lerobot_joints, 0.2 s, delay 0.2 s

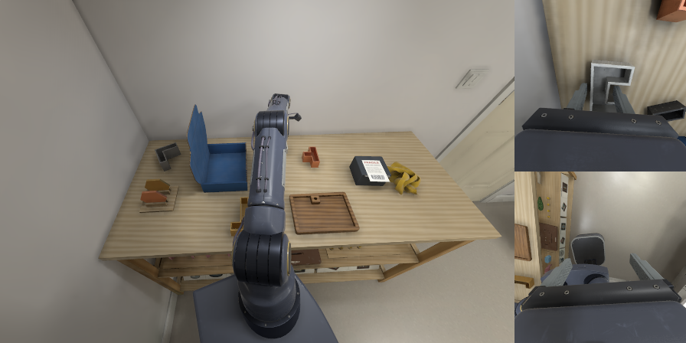R joints -9 9 14 78 -21 101 21, 398 -199 1263, 0 0 -100, 0 -100 0, 110. L joints 59 55 -2 35 -8 72 -78, 363 743 890, 0 0 -100, -34 -94 0, 49. Torso joints 560. Base. Head 69 50. Camera 0 74 1569, 23 60 -77, 93 -36 0
{"right_j1.pos": -9.0, "right_j2.pos": 8.6, "right_j3.pos": 14.4, "right_j4.pos": 78.2, "right_j5.pos": -20.9, "right_j6.pos": 101.0, "right_j7.pos": 20.7, "right_grip.pos": 100, "left_j1.pos": 58.6, "left_j2.pos": 55.2, "left_j3.pos": -2.3, "left_j4.pos": 35.5, "left_j5.pos": -8.2, "left_j6.pos": 72.1, "left_j7.pos": -78.2, "left_grip.pos": 44, "t1.pos": 559.8, "forward.pos": 0.0, "left.pos": 0.0, "turn_left.pos": 0.0, "pan.pos": 68.9, "tilt.pos": 49.9}

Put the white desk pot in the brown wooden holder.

{"right_j1.pos": -9.0, "right_j2.pos": 8.6, "right_j3.pos": 14.4, "right_j4.pos": 78.2, "right_j5.pos": -20.9, "right_j6.pos": 101.0, "right_j7.pos": 20.7, "right_grip.pos": 100, "left_j1.pos": 58.6, "left_j2.pos": 55.2, "left_j3.pos": -2.3, "left_j4.pos": 35.5, "left_j5.pos": -8.2, "left_j6.pos": 72.1, "left_j7.pos": -78.2, "left_grip.pos": 19, "t1.pos": 559.8, "forward.pos": 0.1, "left.pos": 0.0, "turn_left.pos": 0.0, "pan.pos": 68.9, "tilt.pos": 49.9}
